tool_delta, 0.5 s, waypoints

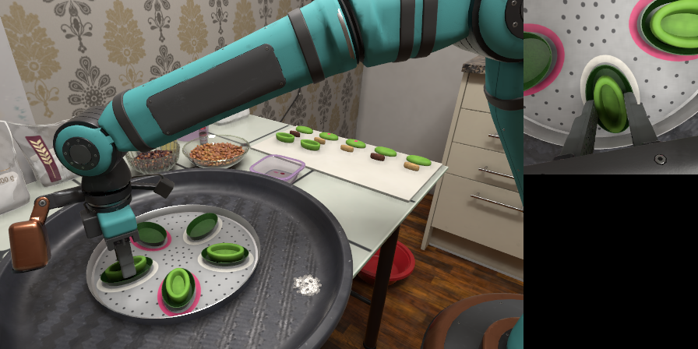R -239 412 469, 0 100 0, 52 0 -85, 31. Camera 449, -1 46 89, 100 2 0

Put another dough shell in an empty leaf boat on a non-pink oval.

R500500501500501501518
